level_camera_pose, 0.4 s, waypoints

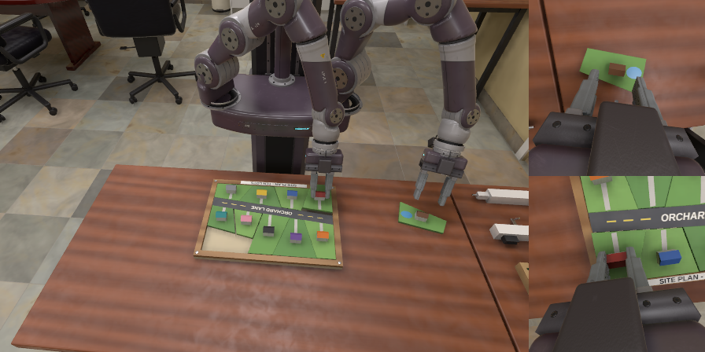R 151 668 569, -2 92 -38, -100 1 8, 28. L 437 651 538, -17 88 -44, -94 -1 34, 52. Base. Camera 725, 0 73 69, 100 1 0
R538667392498592462400501508028 L609663384483588456406499534052 B500500500

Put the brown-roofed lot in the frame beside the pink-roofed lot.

R538668392498592462400501508018 L608670381484588456406500533052
